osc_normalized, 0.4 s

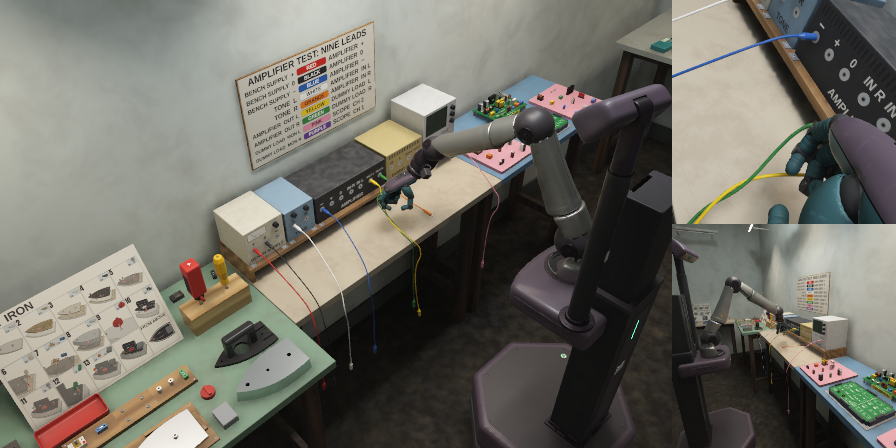R 565 193 882, -14 15 -98, 72 69 0, 16, tips 17 25 106, 17 69 108, 6 44 74, -10 40 66, -21 39 60. Base. Camera -482 1246 2113, 60 -46 -65, -65 -76 -6

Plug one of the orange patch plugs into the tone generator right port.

[0.026, -0.410, 0.028, 0.014, 0.025, 0.396, 0.67, 0.000, 0.000, 0.000, 0.000, 0.000, 0.000, 0.000, 0.000, 0.000, 0.000, 0.000, 0.000, 0.000, 0.000, 0.000, 0.000, 0.000, 0.000]
